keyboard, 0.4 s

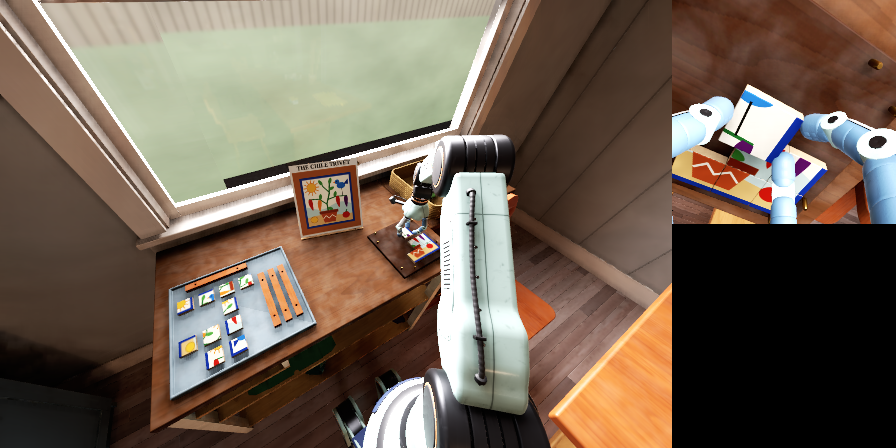R 292 657 605, 1 100 -1, 86 0 52, 44, tips 0 -47 146, 18 12 147, -19 10 148. Base. Camera 717, 0 72 69, 100 0 0

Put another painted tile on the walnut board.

> d45 f3 w26 x15
